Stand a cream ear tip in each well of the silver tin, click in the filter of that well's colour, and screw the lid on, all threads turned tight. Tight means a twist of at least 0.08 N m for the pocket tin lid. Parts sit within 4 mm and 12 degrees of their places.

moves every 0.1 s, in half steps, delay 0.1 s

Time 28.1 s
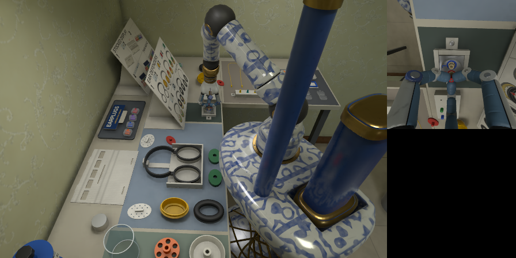C543 R523700508500600500415500553006t500489632i510505632m491505632e523574456

hold
hold
Rt500501499i498499499m502499499
Rt500501500i499500500m501500500
Rt500499500i501500500m499500500
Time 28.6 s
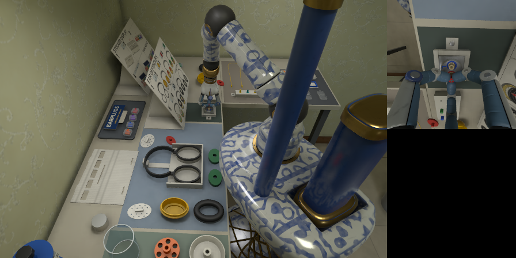C543 R523701508500600500415500553006t500489632i510505632m491505632e523575456

Rt500498500i502501500m498501500
Rt500497500i502501500m498501500
Rt500497500i503502500m497502500
hold
Rt500498500
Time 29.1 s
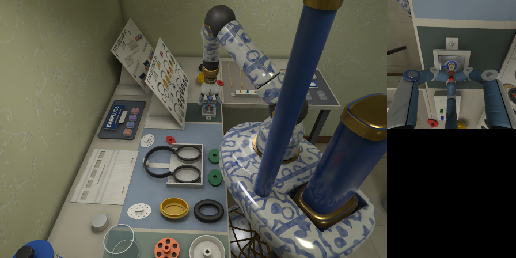C543 R523701508500600500415500553011t500486632i512506632m488507632e523575456

R500496500
R500486500i501501501m499501501
R502480499
R502480499
R500486500
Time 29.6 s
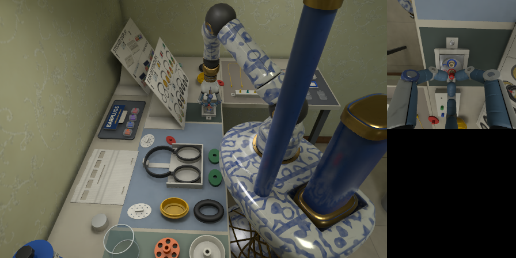C543 R523698508500600500415500553016t500484632i514508633m486508633e523573455

Rt500500501
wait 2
Rt500505500i495498500m504497500
hold
Rt500505500i495497500m504497500
Rt500505500i495497500m505497500
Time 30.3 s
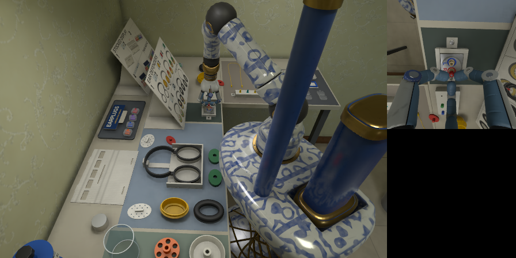C543 R523697508500600500415500553010t500488633i511507633m488507633e523572455

Rt500505500i495497500m505498500
Rt500505500i495497500m505498500
R500504500t500501499i498499499m502499499
R500510500t500503498i496497497m504497497
R500516500i495497496
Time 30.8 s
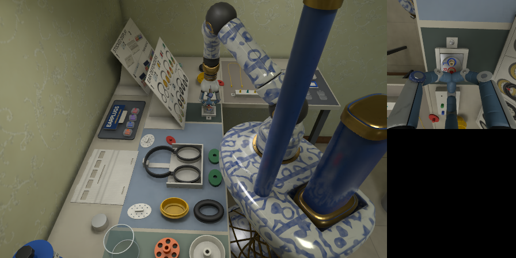C543 R523697508500600500415500553000t500493634i507504634m493504634e523572455

R500520500t500504498m504498497
R500526497
R500532497t500506497i492495495m508496495
R500532497t500508496i488493493m512494493
Ri488493493m512493493
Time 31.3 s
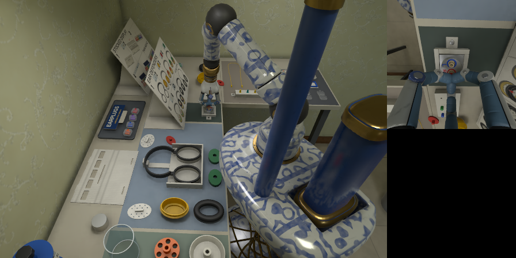C543 R523699508500600501415500553000t500494631i506504631m493504631e523574456

R502522499
R500506500e490506495
R500492500e492498491
R500480497t500508496
R502472499t500506496i491494493m509495493
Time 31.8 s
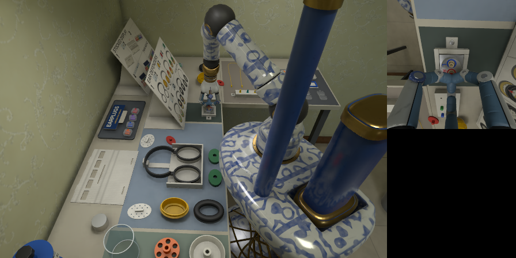C543 R523699508500600500415500553000t500494632i505504632m494503632e522574455

R502472499t500499498i499499496m502499496
R500480500t500491500i507504499m494504499
R500490500t500489501i510505500m491505500
hold
hold
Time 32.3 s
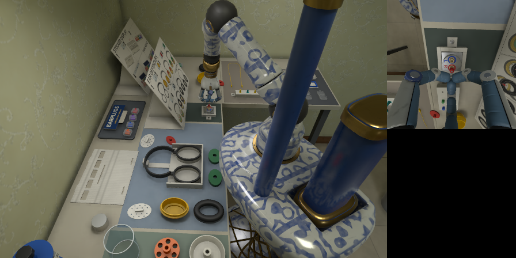C543 R523693508500600500415500553009t500487632i510506631m489506631e523570453

Ri502501501
R501500510t500499500
R505502527499496498500
R511502549500494497500
R514502570502494499500
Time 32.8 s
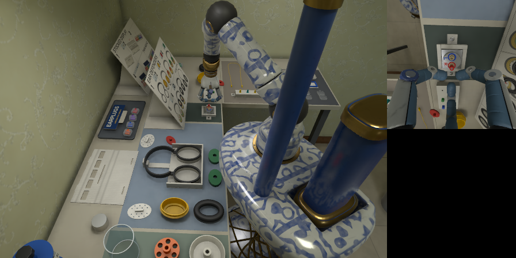C543 R523693511501600500415501552019t500482632i515509633m485509632e523572454

R516498585500496500500
R518494593500496500500
R519498598501494502500
R519510598501494502500
R518518588500494500500
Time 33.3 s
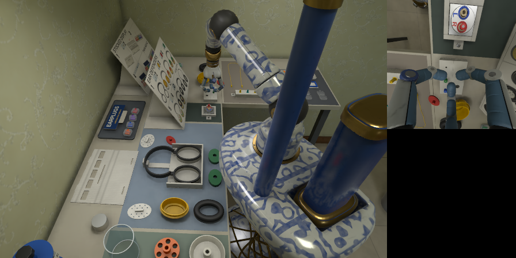C543 R527693530502600499412502548019t500482632i515509633m485509632e528583467

R515514575503494500500
R511512555503496500500
R508518536
R503520521501498502500
hold
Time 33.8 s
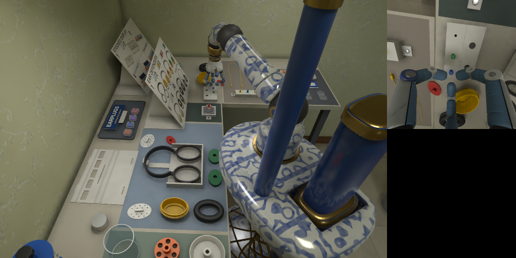C543 R531698550502600499410502544019t500482632i515509633m485509632e535599478

hold
hold
hold
R499512498
R500522497e493516501
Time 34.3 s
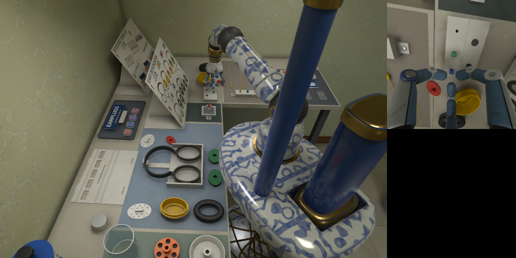C543 R531699551501600499410501543019t500482632i515509633m485509632e536600478

R502524499
R500520500
R500516500
R500512500
hold
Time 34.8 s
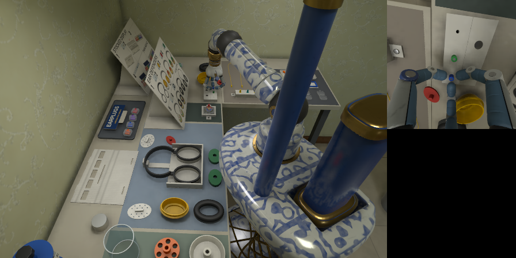C543 R531704551501600499410501544019t500482632i515509633m485509632e535604479

hold
Rt500503500i498499500m502499500
Rt500505500i496498500m504498500
hold
Rt500504500i496498500m504498500
Rt500504500i496498500m504498500
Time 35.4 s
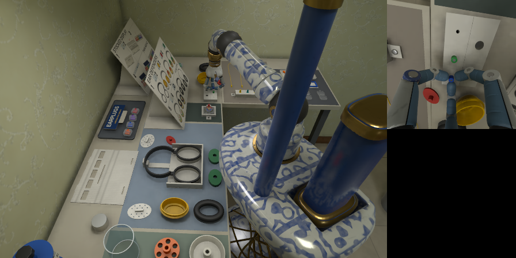C543 R531705551501600500410501544013t500486632i513507632m487507632e535604479

Rt500504500i496498500m504498500
Rt500499500i500499500m501500500
Rt500501499i498498498m503498498
Rt500502498i496498497m504498497
Rt500503498
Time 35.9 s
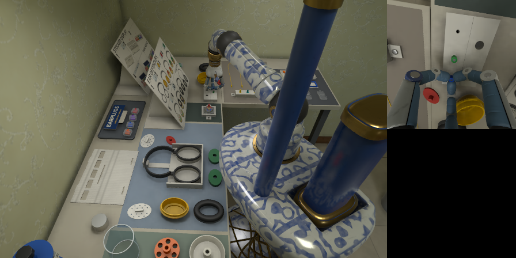C543 R531705551501600500410501544007t500488632i510505632m490506632e535604479

Rt500503498
Rm504498498
Ri496498498
hold
R500494500
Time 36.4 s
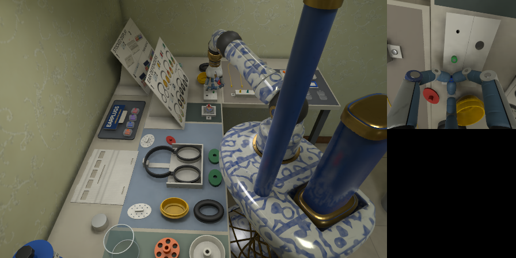C543 R531705551501600500410501544006t500489632i509505632m491505632e535604479

R500486500
R500478500
R500472497500498500500
R497464484500486500500
R495462467500472500500
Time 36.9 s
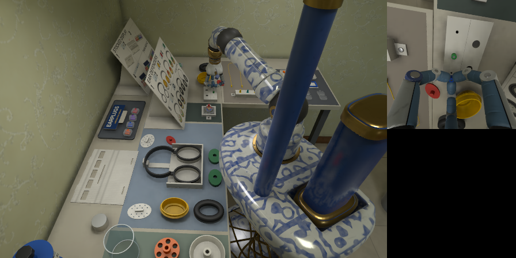C543 R531700551501600500409501542006t500489632i509505632m491505632e535601478

R491466444500464500500
R488474428500462500500
R487476418499462498500
R486478414497464500500
R484490413497464500500e488442452
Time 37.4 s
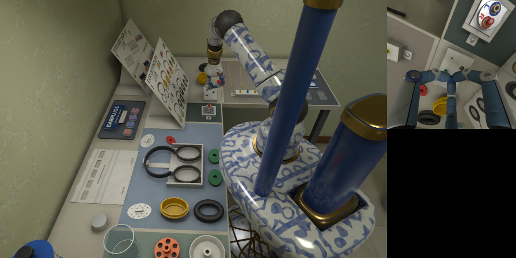C543 R528692534501600501401501510006t500489632i509505632m491505632e532583469

R486506411499464498500
R486516411499464498500
R486520414499464498500
R486514427497462500500
R488506441498464501500
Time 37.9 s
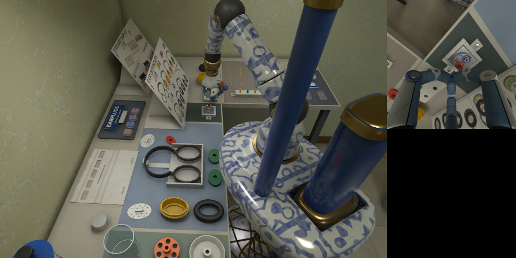C543 R524695511501600500403501477006t500489632i509505632m491505632e530570458

R494504460500472500500
R497506476499482498500
R498504489
Rt500502499m504497497
R500500500500500500500
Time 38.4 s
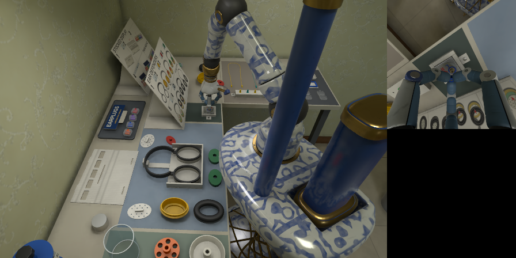C543 R523696503501600500409501459006t500489632i509505632m491505632e531566456

hold
R500502500
R500510500
R497520500
R498522501501500502500
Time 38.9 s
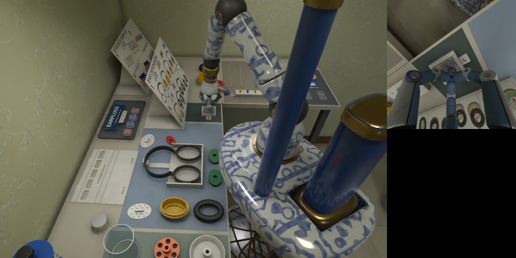C543 R523697503501600500409501459006t500489632i509505632m490505632e530567456

R498518501
R500512500
R500508500
R500504500
hold
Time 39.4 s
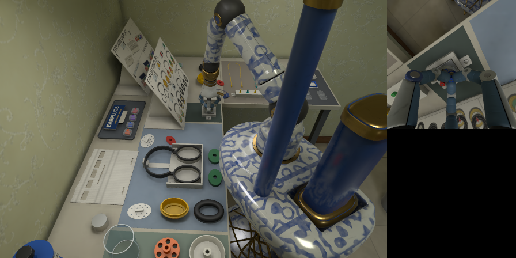C543 R522701503501600500409501459006t500489632i509505632m490505632e530570458

hold
Ri497498498m503498498
Rt500501499i499499499m501499499
Rt500499500i501500500m499500500
Ri501501500m499501500
Rt500498500i502501500m498501500
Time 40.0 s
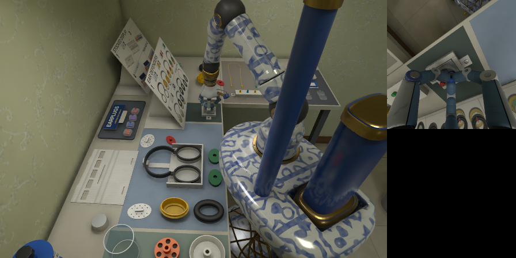C543 R522701503500600500409501459007t500488632i510505632m490505632e530570458

Rt500497500i502502500m498501500
Rt500497500i503502500m497502500
hold
Rt500499500
R500492500i501501501
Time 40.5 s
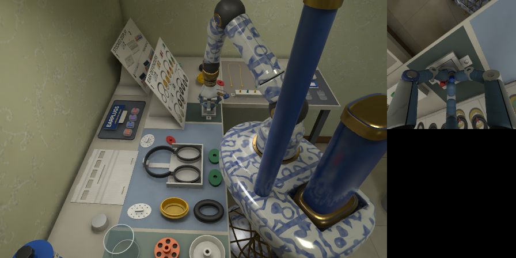C543 R522701503501600500409501459015t500485632i513508632m486507632e530570458

R500484500t500499501
R502480499m500501501
R502482499
R500488500
hold
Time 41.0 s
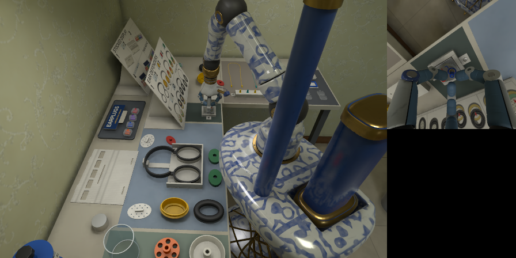C543 R522697503500600501409501459016t500484633i514508632m486508633e531567457

hold
Rt500503500i498499500m502498500
Rt500505500i496497500m505497500
Rt500505500
Rt500505500i496497500m505497500
Rt500505500i496498500m505497500
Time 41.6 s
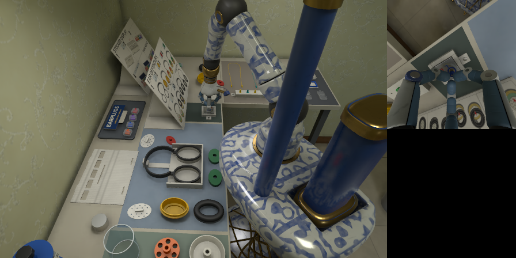C543 R522697503500600500409501459008t500488633i511506633m489506633e531567456

Rt500505500i495498500m505497500
R500500500t500505500i495498500m504497500
R500506500t500502499i498499499m502499498e492506499
R500512500t500504497i496497497m505497496
R500518500
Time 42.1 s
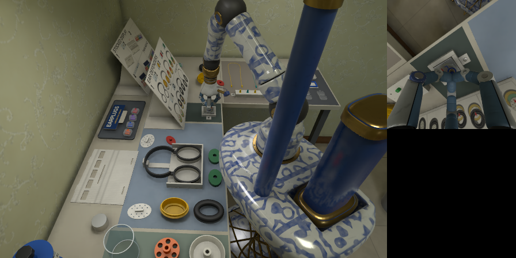C543 R522698503500600500409501459000t500493634i507504634m493504635e530568456

R500524500t500505497i494496496m507496496
R500530500t500507496i490494494m510494494
R500534500t500509494i487493491m513492491
Rt500509496i489493493
Rt500508497
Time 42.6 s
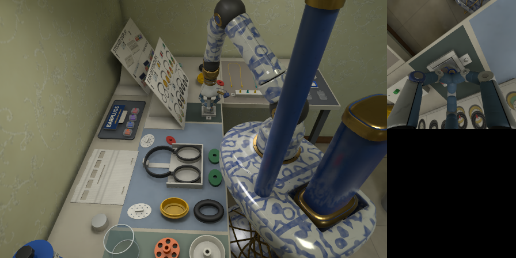C543 R522699503500600501409501459000t500494630i506504630m495504630e530569458

R502518499
R500502497
R502488499
R502476499
R500470500t500504496i493496494m507495493
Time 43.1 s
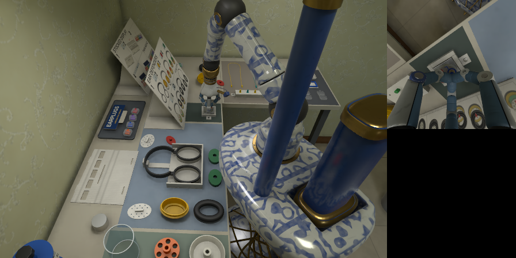C543 R522698503501600500409501459000t500494632i506504632m495504633e530568457

R500474500t500496498i502501498m498501497
R500486500t500489500i508505500m491505499
Rt500489501i509506501m491505500
hold
Rm496502501
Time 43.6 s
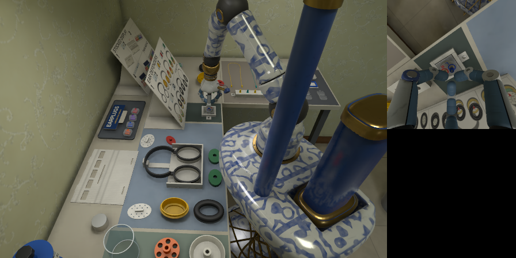C543 R522693503500600501409501459015t500483632i513508632m487507632e531565454

hold
Rt500494506i506503506m494504506
Rt500477514i521512515m478513515
Rt500453516i536521516m463521516
Rt500451508i544525508m456525508
Rt500461499i536521500m464521500
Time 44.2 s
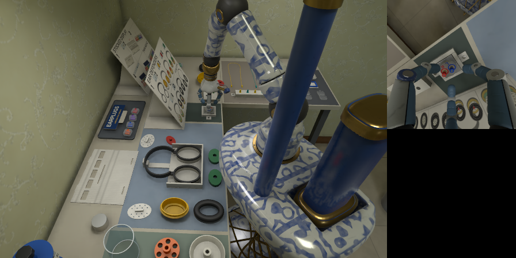C543 R522694503500600500409501459049t500467644i528516644m472516644e531565454

hold
Rt500491498
hold
hold
R509490489499496498500t500511500i496498499m504498499
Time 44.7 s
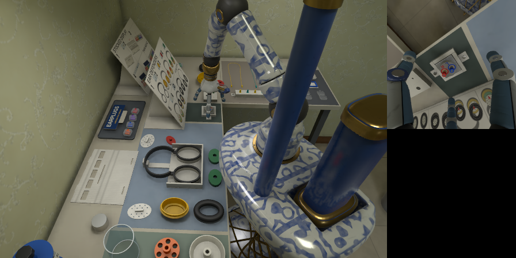C543 R522694503500600500409501459142t500418647i570541647m429541647e531565454

R517480474499490498500t500513500i491495500m509495500
R513470451498488501500t500511499i491495499m509495499
R502466432498488501500t500507499i491495499m509495499
R481466415499488498500t500506500i491495500m509495500
R461468407499488498500t500505500i490494500m510494500e489462427
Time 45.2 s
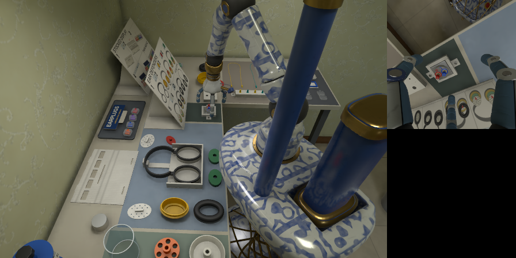C543 R524688493500600500412500452121t500432646i560535647m440535647e534558448

R447472403499488498500t500505500i490494500m510494500
R441476405500488500500t500506500i490494500m510494500
R436482409498488501500t500507500i490494500m510494500
R433484412497488500500t500508500i490494500m510494500
R429486413497488500500t500508500i496497500m504497500
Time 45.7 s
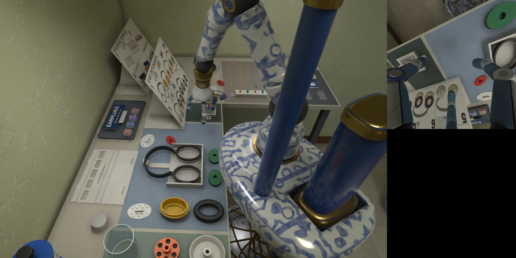C543 R512681471501600501417501444095t500440647i546527647m453527647e532549430

R428488414498488501500t500508500i496497500m504497500e482496444
R428490414498488501500t500508500i497498500m503498500
R428490414500488500500t500504500
R426492416500488500500t500505500
R426494416498488501500i496498499m504498499
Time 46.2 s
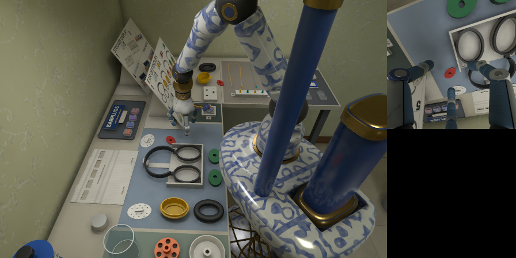C543 R491678447501600500425501434073t500453647i538522647m462522647e527549415

R425496417498488501500t500506499i491495498m509495498
R425496417498488501500t500501500i499500500m501500500
R425498417498488501500i503502501m497502501e472520456
R425500417498488501500i505503501
R427500417498488501500
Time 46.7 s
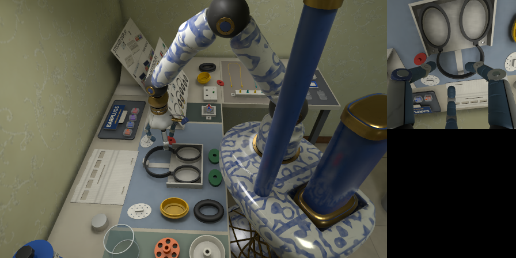C543 R471677425501600500432500426065t500457646i534520646m465520646e520552404

R426502419498488501500
R425504417498488501500
R426506416498488501500
R427508417498488501500e466544458
R429510416500488503500
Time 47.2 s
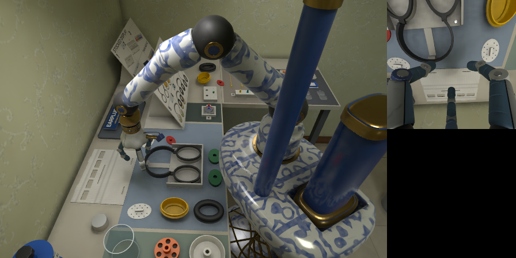C543 R451678403501600499441500419069t500457647i537521647m463521647e512561394

R430514415501488502500
R430516415500488503500
R433520415498488501500
R438526414498490501500
R443534411498488501500
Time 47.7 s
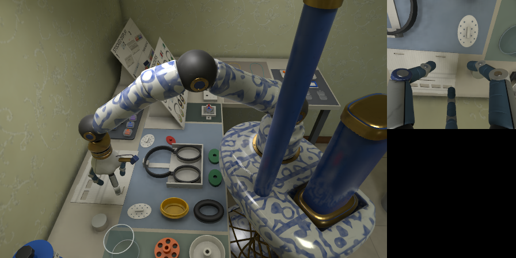C543 R432682380501600500450500413069t500457647i537521647m463521647e502577384

R452542412500488503500
R469546426500488503500
R487546442498490501500
R498536462498494501500
R501524477
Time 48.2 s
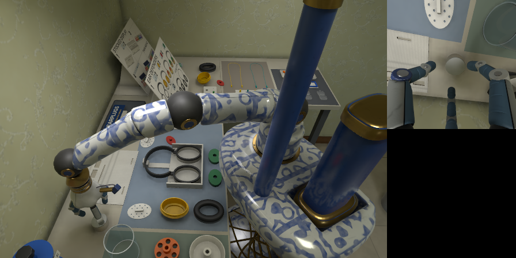C543 R422693360502600500459501409069t500457647i537521647m463521647e495600376

R502512490
hold
hold
hold
hold
R502506509t500503500i498499500m503499500
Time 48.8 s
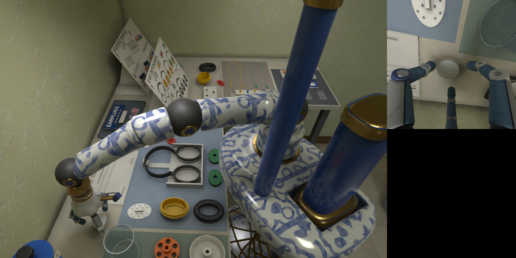C543 R422696357501600500460500408069t500457647i537521647m463521647e495602375

R505516514500500503500i497498499m503498499
R502522511t500506499i492495498m508495498
R501524504t500501500i499499500m501499500
R500520500t500505500i495497500m505497500
R500514500t500499500i502501501m498501501
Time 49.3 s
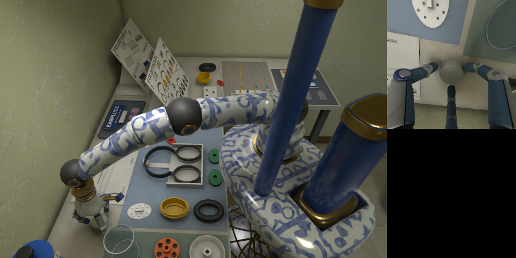C543 R423701359500600500460499408058t500462646i532518645m468518646e495602376

Rt500499500
hold
Rt500503500i498499500m503499500
Rt500504500i496498500m504498500
Rt500505500m504498500
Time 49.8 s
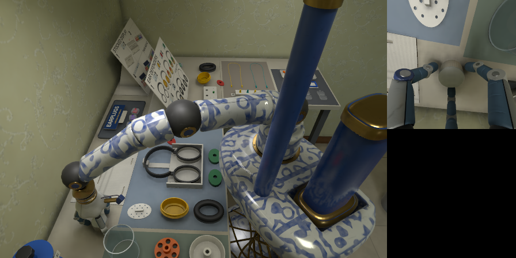C543 R423702359500600500460499408058t500463646i532519646m468518647e494604376

Rt500504500i496498500m504497500
Rt500504500i496498500m504497500
Rt500504500i496498500m504498500
Rt500499500i499499500m500501500
Rt500503499i496497499m505497498
Rt500507498i491495497m510494497
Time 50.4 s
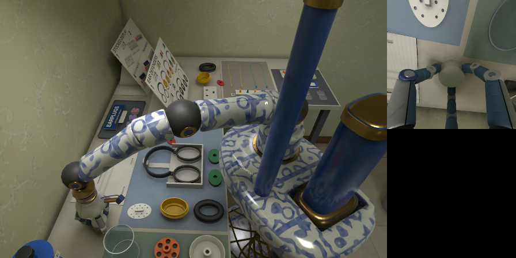C543 R423702359500600500460499408048t500468647i528516647m472516647e494604376

Rt500511497i487493495m513492495
hold
hold
R500490500
R500480500
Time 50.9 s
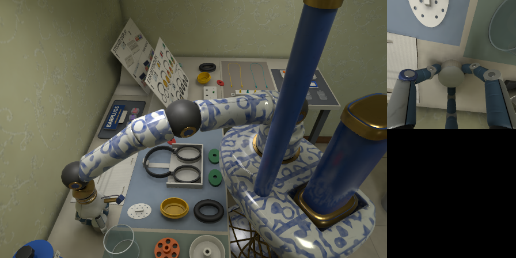C543 R423702359500600500460499408046t500469646i527515646m474515646e494604376

R501466502
R501458502500498500500
R501456507500494500500e507472499
R503462519502488499500
R515460538500486500500
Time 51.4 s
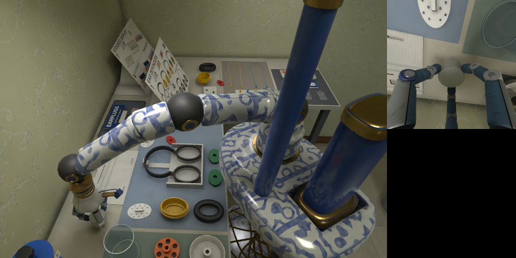C543 R423694359499600499462499408046t500469646i527515646m474515646e496598376

R525456558500486500500
R539460575500486500500
R548466585502486499500
R555474590502486499500
R556478592500486497500
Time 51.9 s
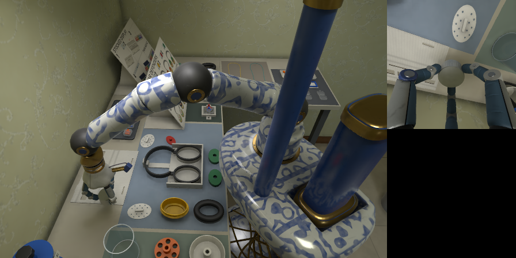C543 R429685372499600499473499404046t500469646i527515646m474515646e501579383

R558484590500486497500e528444542
R558486590502486499500
R559490589502486499500
R559492592502486499500
R559494592502486499500
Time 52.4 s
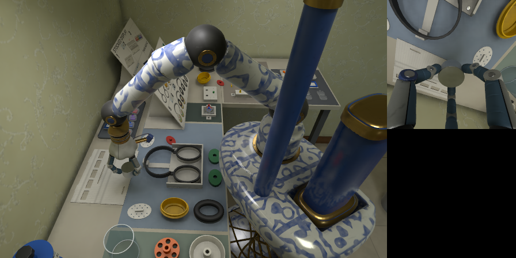C543 R446680398499600499487499401046t500469646i527515646m474515646e509564396

R561494590502486499500
R561496590502486499500
R561496590502486499500i489493496m511492496e527478543
R562498589500488497500e527480543
R561500588502488499500e527484546
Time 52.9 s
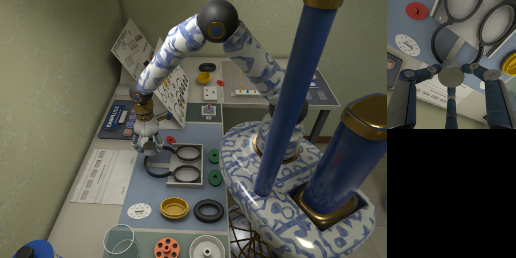C543 R462678423499600500500500400046t500469646i527515646m474515646e517556409

R561502590500486500500e527486549
R561502590500486500500
R562502589502486499500
R562504589502486499500
R562506589502486499500
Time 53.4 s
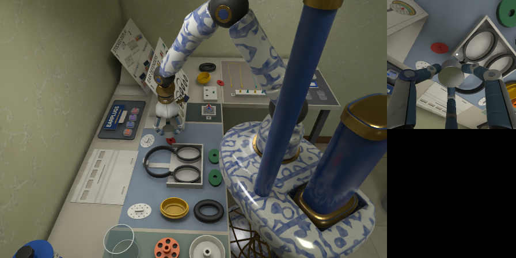C543 R479679446499600499513500401046t500469646i527515646m474515646e524552422

R562506589502486499500
R562506589502486499500
R561508590502486499500
R561510590500486500500e522510550
R562512589500486500500e528512556
